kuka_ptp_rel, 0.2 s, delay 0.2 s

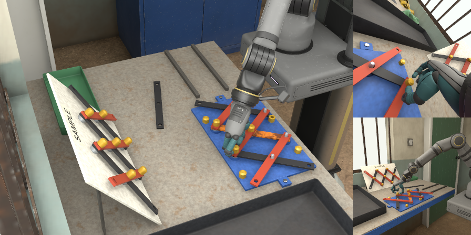R joints -44 32 -1 97 -17 16 24, 455 367 29, 0 0 -100, 82 57 0, 15, tips 14 20 90, 14 59 92, 6 37 63. Torso joints 477. Base. Camera 907 1035 830, -31 -68 -66, -92 40 2

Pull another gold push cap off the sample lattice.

PTP_REL {A1 0.49, A2 0.03, A3 0.53, A4 0.07, A5 0.01, A6 -0.13, A7 -0.64}
GRIP(12.9)
SET_thumb({thumb_x -0.6, thumb_y 2.9, thumb_z -0.2})
SET_index({index_x 0.3, index_y -2.9, index_z 0.0})
